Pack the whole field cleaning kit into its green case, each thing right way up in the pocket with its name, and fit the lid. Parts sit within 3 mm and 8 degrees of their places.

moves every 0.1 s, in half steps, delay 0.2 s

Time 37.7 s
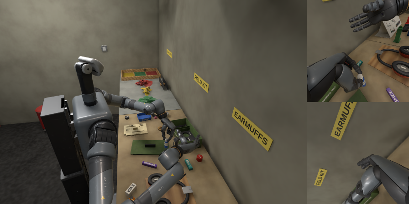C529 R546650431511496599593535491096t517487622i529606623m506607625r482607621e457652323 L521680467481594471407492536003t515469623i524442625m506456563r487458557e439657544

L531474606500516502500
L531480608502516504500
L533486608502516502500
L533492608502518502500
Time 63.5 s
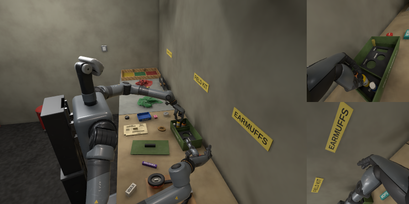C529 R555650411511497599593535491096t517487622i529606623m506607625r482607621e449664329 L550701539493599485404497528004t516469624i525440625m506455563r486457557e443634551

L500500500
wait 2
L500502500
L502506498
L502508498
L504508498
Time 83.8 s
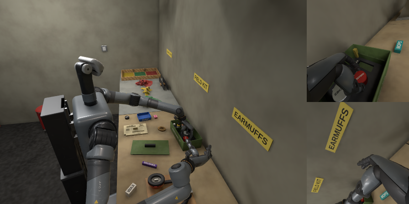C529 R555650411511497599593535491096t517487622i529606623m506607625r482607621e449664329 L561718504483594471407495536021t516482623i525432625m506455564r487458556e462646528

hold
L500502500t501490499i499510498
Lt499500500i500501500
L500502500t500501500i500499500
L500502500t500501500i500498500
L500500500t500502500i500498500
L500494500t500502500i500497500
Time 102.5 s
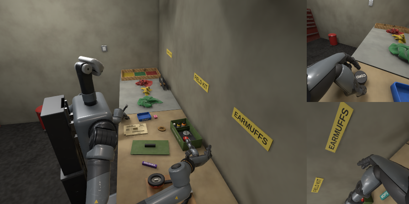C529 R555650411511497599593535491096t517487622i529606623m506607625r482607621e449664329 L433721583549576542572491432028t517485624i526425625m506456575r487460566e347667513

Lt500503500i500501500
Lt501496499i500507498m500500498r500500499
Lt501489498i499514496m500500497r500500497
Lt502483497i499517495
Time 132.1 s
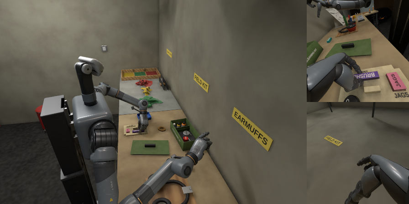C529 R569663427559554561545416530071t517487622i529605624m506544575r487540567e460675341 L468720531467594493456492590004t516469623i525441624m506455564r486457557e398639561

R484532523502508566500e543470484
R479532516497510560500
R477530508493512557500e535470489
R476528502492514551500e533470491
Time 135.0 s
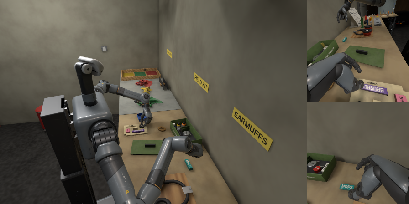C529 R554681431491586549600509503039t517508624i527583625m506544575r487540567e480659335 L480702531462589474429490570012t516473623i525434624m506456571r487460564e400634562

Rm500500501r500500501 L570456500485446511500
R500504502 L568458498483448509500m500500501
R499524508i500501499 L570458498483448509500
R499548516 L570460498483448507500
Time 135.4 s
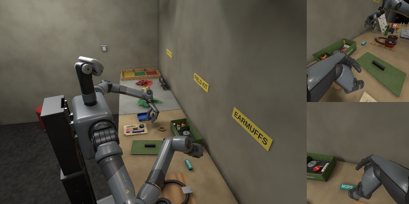C529 R554682431491586549600509503041t517507624i527585626m506544575r487540567e480660335 L496692530469581450408489538012t516473623i525434624m506456574r487459566e404634562

R502580528 L570462498482448506500
R505600538 L570462498480448504500
R505598536 L566466496482452500500e508478503
R507584530 L560468495484456499500e515442507
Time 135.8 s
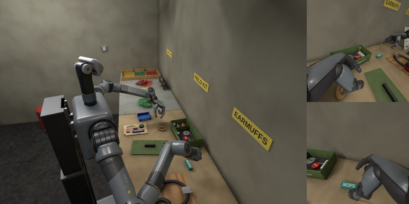C529 R555695435490587549600509503042t517507623i527586625m506544575r487540567e479664338 L510684529486573433401487506012t516473623i525434624m506456575r487459566e406634563

R504566520 L552472498486458499500e517426507
R501548512500500498500 L548474500488464497500e520436504
R500528504e495510508 L540480501492474499500e522456500
R500512502e500502502 L532484499496486498500e522472498
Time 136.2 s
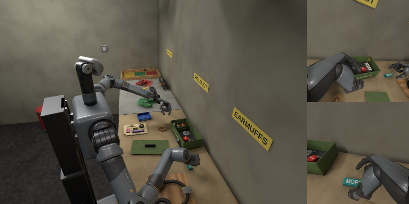C529 R556713441491587549600509503042t517507623i527586625m506544575r487540567e478673346 L525676527512563423404486474012t516473623i525434624m506456575r487459566e411621564

L520492498
L508496499500498500500
hold
hold
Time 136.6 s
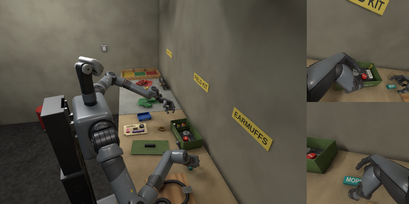C529 R556714442491587549600509503042t517507623i527586625m506544575r487540567e478673347 L530674527517561423406486468012t516473623i525434624m506456575r487459566e414617563

hold
hold
R500502500i500498500
R500510502t500506500i500493500
R502520506500502502500t500511500i499487500
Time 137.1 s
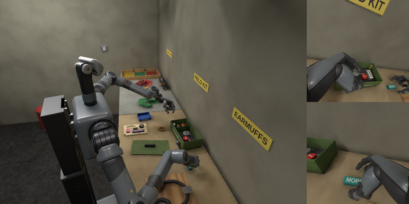C529 R556714442491587549600508503042t517507623i527586625m506544575r487540567e478673347 L530674527517561423406486468012t516473623i525434624m506456575r487459566e414617563

R503526510t500511500i499487500
R503530512t500509500i499488500
R501524510t500507500i499489500
R499514506t500507500i499489500
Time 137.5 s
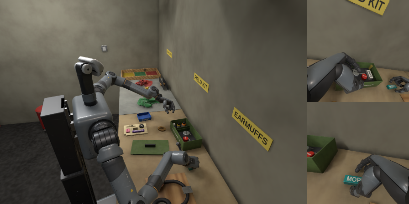C529 R557720443491587549600509502023t517518624i526571625m506544575r487540567e478676349 L530674527517561423406486468012t516473623i525434624m506456575r487459566e414617563

R498506502t500509500i500496500
Rt500510500i500496500
Rt500502499i500496499m500500499
Rt501506498i499487496m500500497r500500497
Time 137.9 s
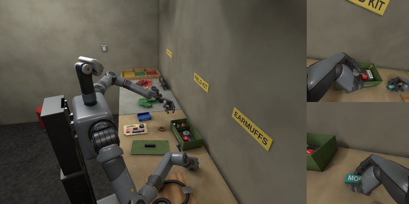C529 R557722444491587549600509502011t517526624i525563625m506544575r487540567e477677351 L530674527517561423406486468012t516473623i525434624m506456575r487459566e414617563

Rt501512496i498481493
Rt502516495m500500497r500500497
Rt502519495i498484494m500500497r500500497
Rt503518495m500500497r500500497
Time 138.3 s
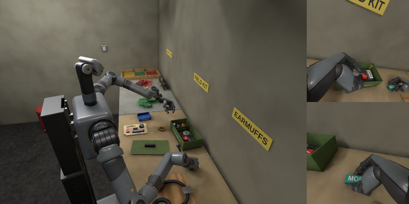C529 R557722444491587549600509502010t516525623i525559624m506544573r487540564e477677351 L530674527517561423406486468012t516473623i525434624m506456575r487459566e414617563

R500498500i499483494m500500497r500500497
R496478502t504517496m500500497r500500497
R491456509500496500500
R468448531500486500500t505517496i499483493m500500497r500501497
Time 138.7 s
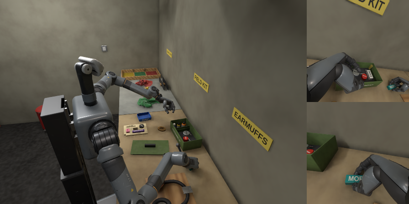C529 R557721444491587549600509502009t515526623i525560625m506544569r487540561e477677351 L530674527517561423406486468012t516473623i525434624m506456575r487459566e414617563

R446450553500478500500
R429460568500472500500m500500497e521492510
R420468577500466500500r500501499
R419476581498464502500
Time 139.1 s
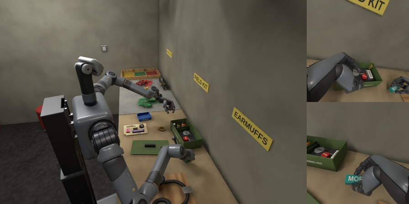C529 R548711452485587548599509514010t516526623i525559625m506544566r487541558e480675350 L530674527517561423406486468012t516473623i525434624m506456575r487459566e414617563

R417480583500464502500
R417484583500464500500
R417488583500464500500
R417490583500466502500
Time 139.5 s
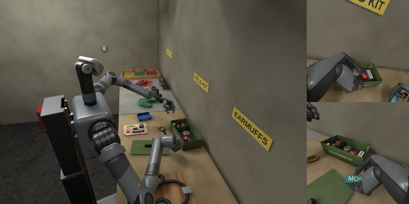C529 R530706470473587541592510539010t516526623i525559625m506544564r487542557e485675356 L530674527517561423406486468012t516473623i525434624m506456575r487459566e414617563

R415492583500466502500
R415494583500464500500e530504566
R417494583500464500500e530500572
R417496583500466500500e523500578
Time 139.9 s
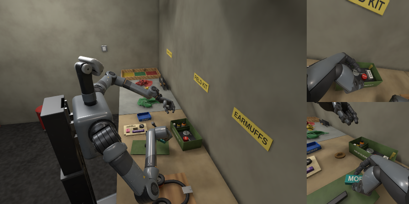C529 R509704491462587531576510564010t516526623i525559625m506544564r487542557e492678372 L530674527517561423406486468012t516473623i525434624m506456575r487459566e414617563

R417498583500466500500
R415500583500464500500
R415502583500464500500
R415504585500466500500
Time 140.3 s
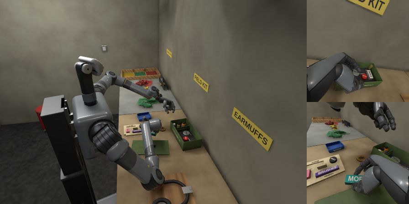C529 R490704509455587519556511582010t516526623i525559625m506544564r487542557e496677390 L530674527517561423406486468012t516473623i525434624m506456575r487459566e414617563

R415504585500466502500
R415506583500466502500
R417510583500466500500t505518496m500501499r500501499
R417514583502466500500
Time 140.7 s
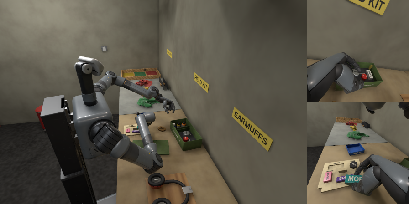C529 R472705527451587506533512594010t516526623i525559625m506544564r487542557e496674412 L530674528517561423406486468012t516473623i525434624m506456575r487459566e414617563

R418518579502468500500e482448600
R428526568500478500500e491436589
R446530555500488500500e484446572
R471532533502494500500e488464543
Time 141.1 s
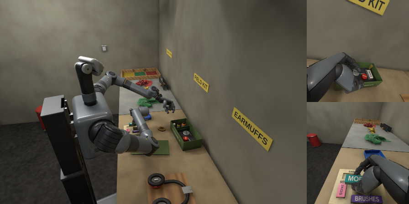C529 R456709542451587495512513599010t516526624i525559625m506545563r486543556e492667429 L530674528517561423406486468012t516473623i525434624m506456575r487459566e414617563

R489528513e498478520
R500520502e505486508
R502508500e506490503
Re504494502
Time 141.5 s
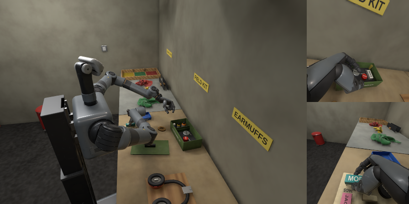C529 R449715548452587493507512599010t517526624i525559625m506545563r486543556e490657440 L530674528517561423406486468012t516473623i525434624m506456575r487459566e414617563

hold
hold
hold
hold
R500502500
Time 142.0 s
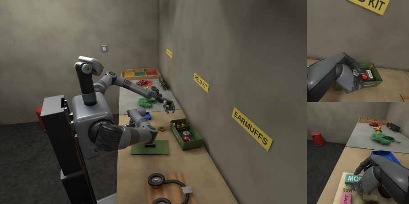C529 R450715548452587493508512599010t517526624i525559625m506545563r486543556e491656440 L530674527517561423406486468012t516473623i525434624m506456575r487459566e414617563

R502508500500502500500e504496502
R502510500500504500500e506492501
R502510500500504500500e504492502
R502510500e502490504
R502512498500502500500e502492504
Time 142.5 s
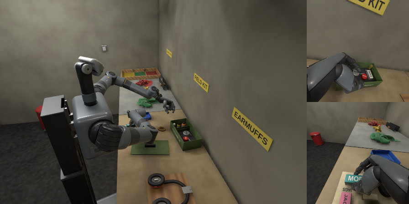C529 R450717548451587494510512599010t517526624i525559625m506545563r486543556e491655440 L530674528517561423406486468012t516473623i525434624m506456575r487459566e414617563

R500510500e502492504
R500510500e502492506
R500508500e500492504
hold
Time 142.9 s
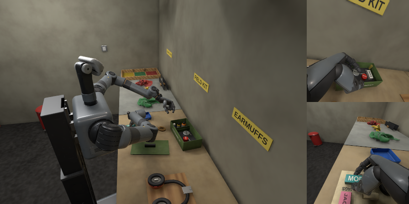C529 R450719548451587495511512599010t517526624i525559625m506545563r486543556e492654441 L530674527517561423406486468012t516473623i525434624m506456575r487459566e414617563

R500502498
hold
hold
hold
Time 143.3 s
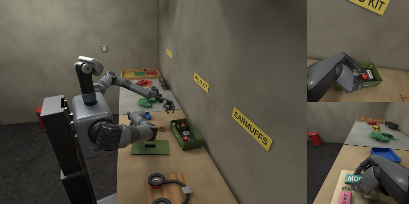C529 R450720548451587495511512599010t517526624i525559625m506545563r486543556e492653442 L530674527517561423406486468012t516473623i525434624m506456575r487459566e414617563

Lt501502501i500498501m500500501
Lt500510502i501488503m500499511
Rt505518495 Lt500523502i502474502m500485534
Lt500532499i503470499m500463545
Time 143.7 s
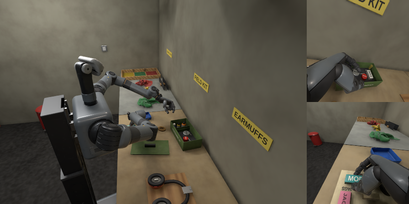C529 R450720548451587495511512599010t517526624i525559625m506545563r486543556e492653442 L530674527517561423406486468014t517475624i525432625m506456576r487459566e414617563

Lt501530496i503473496m500442536
Lm500456517
Lt500509498i501492498m500473502
Lm500488499
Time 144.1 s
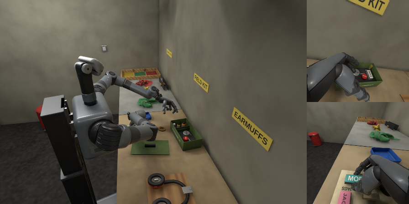C529 R450720548451587495511512599010t517526624i525559625m506545563r486543556e492653442 L530674527517561423406486468085t517507623i529398625m506412625r487459566e414617563

hold
hold
hold
L502498498502502498500
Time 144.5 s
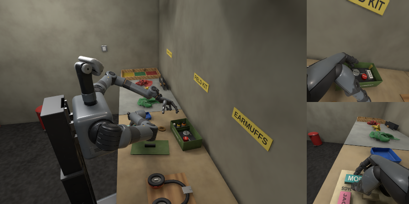C529 R450720548451587495511512599010t517525624i525559625m506545563r486543556e492653442 L530674527517561423406486468096t517513622i529394623m506394624r487459566e414617563

L504494498504502496500
L508490495503504492500
L511486493505504488500
L513484491507506485500e502504500
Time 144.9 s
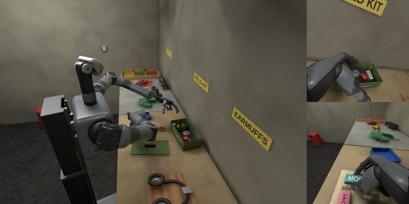C529 R450720548451587495511512599010t517525624i525559625m506545563r486543556e492653442 L530673527518562424406488469096t517513622i529394623m506393624r487459566e414617563

L517480489509506483500e504500502
L521476490512506479500e504502502
L521474490514506477500e502506502
L521474490516506475500e502510500
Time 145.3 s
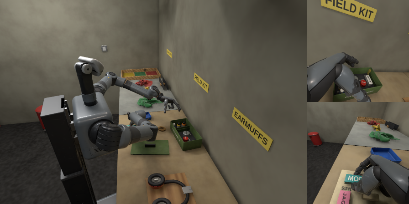C529 R450720548451587495511512599010t517525624i525559625m506545563r486543556e492653442 L535669525523565427404504473096t517513622i529394623m506393624r487459566e415618563

L523472490518506474500e506508501
L525470492522504474500e506508499
L526472494524504474500e506508499
L524474496526504474500e506514499
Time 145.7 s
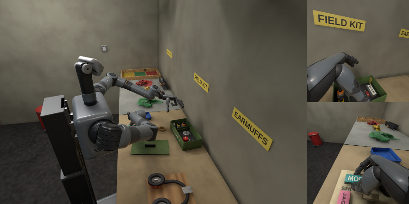C529 R450720548451587495511512599010t517525624i525559625m506545563r486543556e492653442 L539663524531568434405523479096t517513622i529394623m506393624r487459566e415619563

L524476498528502474500e504516500
L522478498530500477500e506510499
L520484498532500479500e506514501
L520484500535502481500
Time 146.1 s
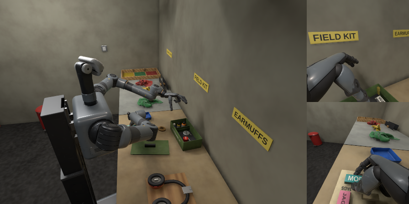C529 R450720548451587495511512599010t517525624i525559625m506545563r486543556e492653442 L545658523544573447411544488096t517513622i529394623m506393624r487459566e417622563

L516492501537502485500
L512494503539502489500e506508498
L506502501540502493500e504520498
L502510502540504497500e502520498
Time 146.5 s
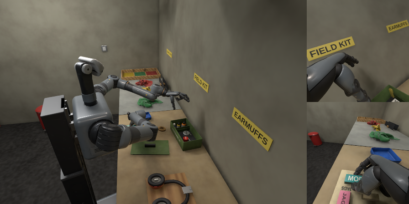C529 R450720548451587495511512599010t517525624i525559625m506545563r486543556e492653441 L549655524553578467418557502096t517513622i529394623m506393624r487459566e418624562

L501514508542504500500e502516498
L497520512541506507500e504514498
L489526515539508511500e500516498
L482534522538510517500e498518498
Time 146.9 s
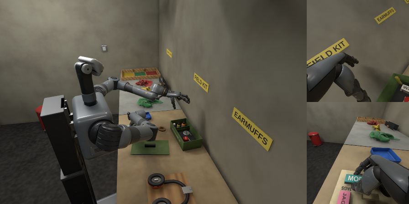C529 R450720548451587495511512599010t517525624i525559625m506545563r486543556e492653442 L550658526553584489419554521096t517513622i529394623m506393624r487459566e419627562

L474540524536512523500e500522496
L466546525532516527500e502522496
L458550524529520530500e494516499
L448550520523526534500e496522496
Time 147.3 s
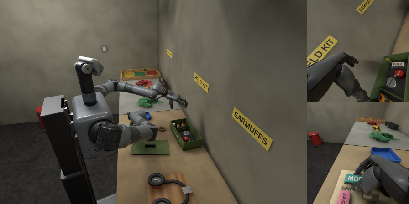C529 R450720548451587495511512599010t517525624i525559625m506545563r486543556e492653442 L544667532539592511415531543096t517513622i529394623m506393624r487459566e419633561

L439546515517532535500e496520496
L433542510509536535500e496520496
L430536504505540534500e494520497
L432528498500542528500e494518497
